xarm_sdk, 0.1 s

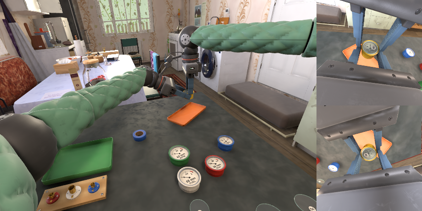R 993 -9 841, 0 0 -100, 98 -17 0, 49. L 994 1 817, -15 -87 -47, -99 17 0, 46. Camera 368 215 1112, 88 -11 -47, -16 -98 -8
right.set_servo_cartesian([992.8, -9.2, 840.6, -180.0, 0.1, 80.1])
right.set_gripper_position(378)
left.set_servo_cartesian([994.3, 1.4, 816.5, 180.0, -62.1, -99.7])
left.set_gripper_position(357)

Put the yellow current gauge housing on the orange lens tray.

right.set_servo_cartesian([992.7, -9.2, 840.5, -180.0, 0.0, 80.1])
right.set_gripper_position(417)
left.set_servo_cartesian([994.5, 1.4, 816.5, 179.9, -62.1, -99.7])
left.set_gripper_position(232)
